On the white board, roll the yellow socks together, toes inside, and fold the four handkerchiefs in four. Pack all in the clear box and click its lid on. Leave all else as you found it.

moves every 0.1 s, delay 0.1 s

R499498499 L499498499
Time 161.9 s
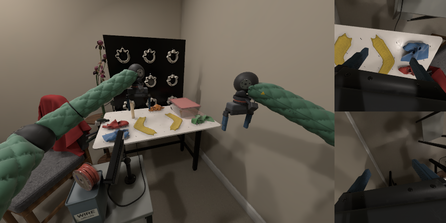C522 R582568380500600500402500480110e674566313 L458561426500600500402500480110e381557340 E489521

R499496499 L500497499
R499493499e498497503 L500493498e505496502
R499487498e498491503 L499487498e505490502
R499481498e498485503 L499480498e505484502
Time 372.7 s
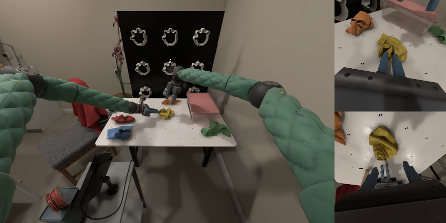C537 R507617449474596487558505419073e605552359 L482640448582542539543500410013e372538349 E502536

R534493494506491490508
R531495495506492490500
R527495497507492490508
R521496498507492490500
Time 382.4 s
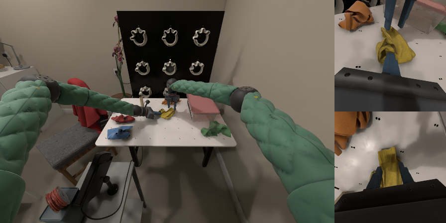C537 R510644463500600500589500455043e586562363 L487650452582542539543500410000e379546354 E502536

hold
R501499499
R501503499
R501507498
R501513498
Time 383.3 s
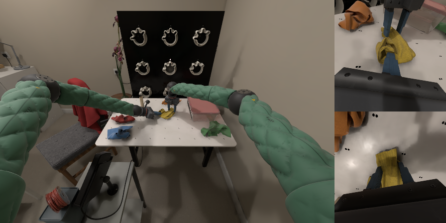C537 R510652463500600500589500455043e584567363 L487650452582542539543500410000e379546354 E502536

hold
hold
R500499499500500500490
R500499499500500500490
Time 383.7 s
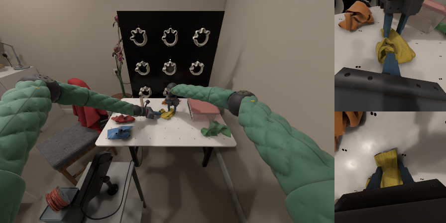C537 R510653463500600500589500455043e584567363 L487650452582542539543500410000e379546354 E502536

R501499499500500500490
hold
R501499499500500500490
R501498498500500500490
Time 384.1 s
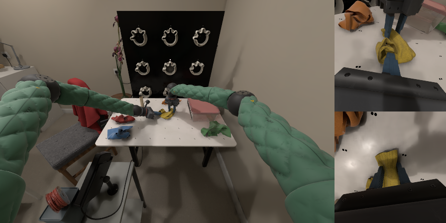C537 R510653463500600500589500455024e584567363 L487650452582542539543500410000e379546354 E502536

R501498498500500500503
hold
R501499499500500500490
R501499499500500500490
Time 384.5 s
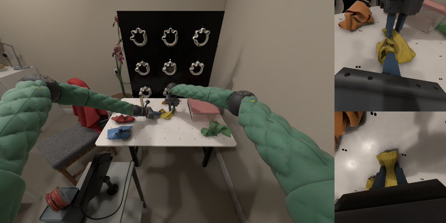C537 R510653463500600500589500455027e584567363 L487650452582542539543500410000e379546354 E502536

hold
hold
R501499499500500500494
hold
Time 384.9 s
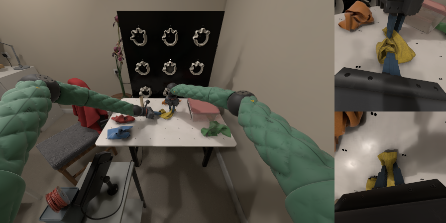C537 R510653463500600500589500455017e584567363 L487650452582542539543500410000e379546354 E502536

hold
hold
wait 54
R501498498
R500494498500498500500
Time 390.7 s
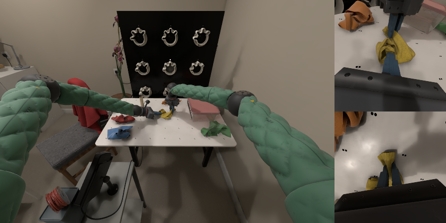C537 R510653464500600500589500455009e584567363 L487650452582542539543500410000e379546354 E502536

R499490498500496500500
R497483497500495500500e487496502
R497478496500495500500
R496476496501496500500
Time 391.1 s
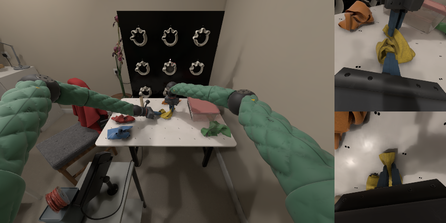C537 R509647463500600500592500461008e585563363 L487650452582542539543500410000e379546354 E502536

R495479497500495500500
R490484498500490500500
R485488499500486500500
R480489499500484500500
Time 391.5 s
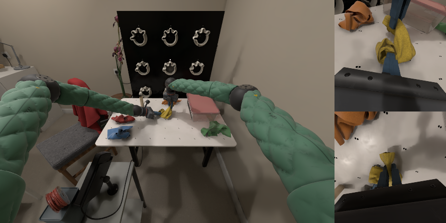C537 R505641462500600500596500473008e583560364 L487650452582542539543500410000e379546354 E502536

R477489500500484500500
R481492500500484500500
R486494500500485500500
R493496499500490501500
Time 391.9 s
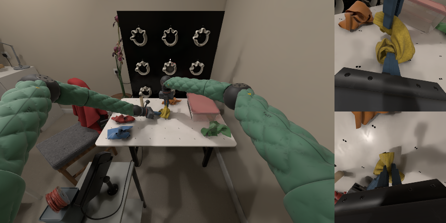C537 R497638463501600500600499493008e576559365 L488650452582542539543500410000e379546354 E502536

hold
hold
hold
hold
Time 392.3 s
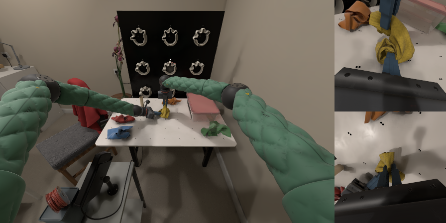C537 R496638463500600500600500499008e576559365 L488650452582542539543500410000e379546354 E502536

R496498498500494500500
R491497496500488500500
R485497494500484500500
R482497494501484500500
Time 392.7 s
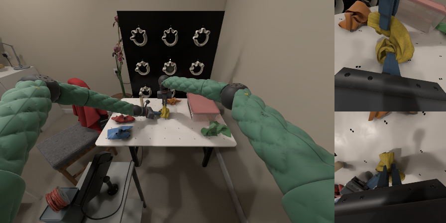C537 R494638462500600500600500509008e573559365 L488650452582542539543500410000e379546354 E502536

R481497495501484500500
R483498496500486500500
R487500499500489500500
R490502502500492500500
